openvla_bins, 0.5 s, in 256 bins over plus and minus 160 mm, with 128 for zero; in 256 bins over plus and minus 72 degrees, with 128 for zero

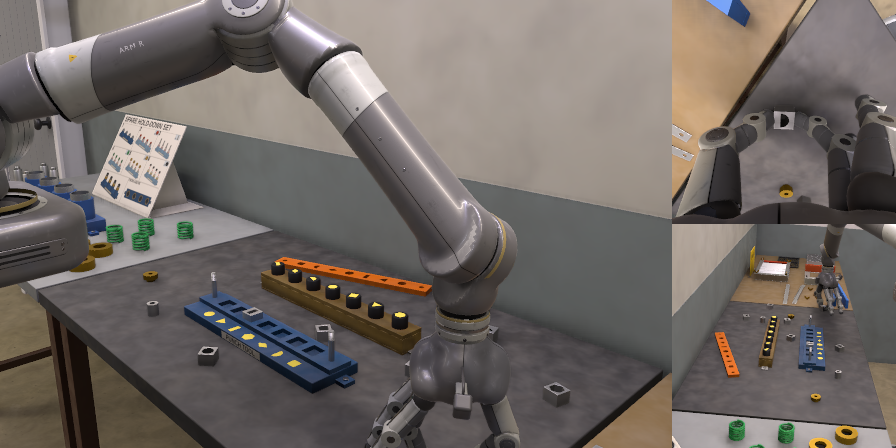R 142 290 766, 0 96 29, -98 -6 20, 22, tips 0 -24 175, 30 100 174, 0 21 178, -30 101 174. Camera 1382, 0 -96 -29

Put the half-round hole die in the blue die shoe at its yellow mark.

101 65 153 127 75 113 12 128 128 128 128 128 128 128 128 128 128 127 129
